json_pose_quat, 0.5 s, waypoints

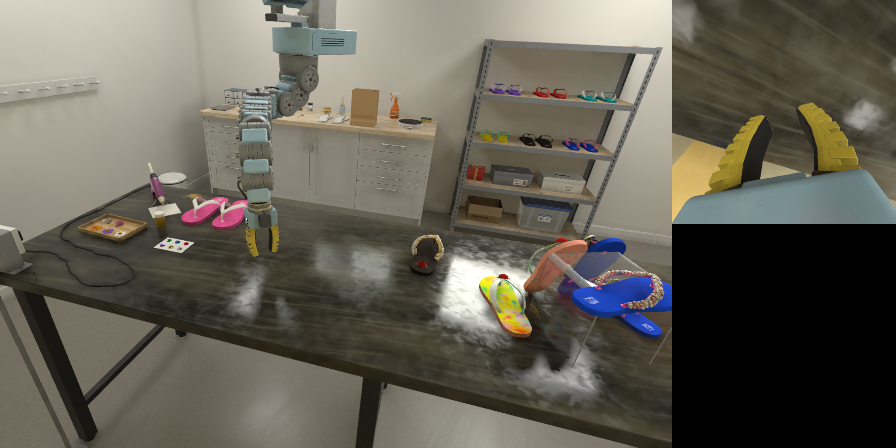R 668 400 1008, 3 8 -100, -92 38 0, 35. Base. Camera 1266 1133 1589, -70 -55 -46, -63 77 4
{"arm": {"position": [0.668, 0.400, 1.008], "rotation": [0.038, -0.555, 0.831, 0.026], "gripper": 0.035}, "base": [0.000, 0.000, 0.000]}

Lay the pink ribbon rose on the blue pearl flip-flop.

{"arm": {"position": [0.668, 0.401, 1.008], "gripper": 0.034}, "base": [0.000, -0.001, -0.313]}
